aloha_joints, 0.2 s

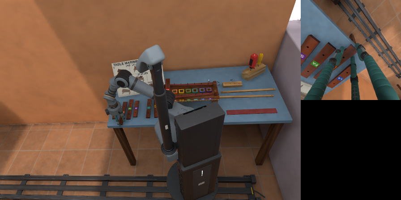R joints -29 -25 52 97 -9 37 -22, 429 401 18, -1 0 -100, -91 40 1, 45. Torso joints 745. Base. Camera -670 317 1329, 68 -11 -73, -32 -94 -15
[-0.508, -0.439, 0.902, 1.686, -0.152, 0.645, -0.386, 0.35, 0.745, 0.000, 0.000, 0.000]

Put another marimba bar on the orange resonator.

[-0.508, -0.438, 0.867, 1.689, -0.162, 0.682, -0.395, 0.35, 0.745, 0.000, 0.000, 0.000]
